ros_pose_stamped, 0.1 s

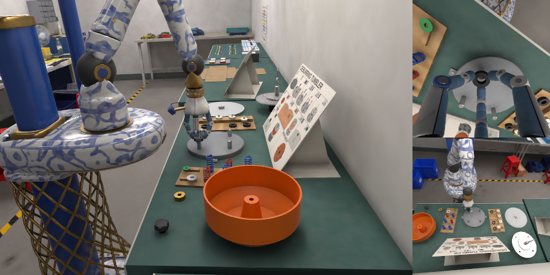R 330 123 70, 1 -1 -100, 0 100 -1, 28, tips 0 -22 146, 19 11 146, -19 11 146. Base. Camera 454 -873 506, -9 91 -40, 100 7 -6
pose: {position: {x: 0.3302, y: 0.1226, z: 0.0699}, orientation: {x: 0.002, y: 1.000, z: -0.004, w: 0.003}}
gripper: {position: 0.0277}
thumb: {thumb_x: 0.0000, thumb_y: -0.0216, thumb_z: 0.1464}
index: {index_x: 0.0192, index_y: 0.0112, index_z: 0.1459}
middle: {middle_x: -0.0187, middle_y: 0.0110, middle_z: 0.1461}
base: {forward: 0.0000, left: 0.0000, turn_left: 0.000}

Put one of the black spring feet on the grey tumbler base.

pose: {position: {x: 0.3301, y: 0.1224, z: 0.0607}, orientation: {x: 0.002, y: 1.000, z: -0.003, w: 0.004}}
gripper: {position: 0.0130}
thumb: {thumb_x: 0.0000, thumb_y: -0.0144, thumb_z: 0.1434}
index: {index_x: 0.0111, index_y: 0.0057, index_z: 0.1420}
middle: {middle_x: -0.0091, middle_y: 0.0055, middle_z: 0.1419}
base: {forward: 0.0000, left: -0.0001, turn_left: 0.000}
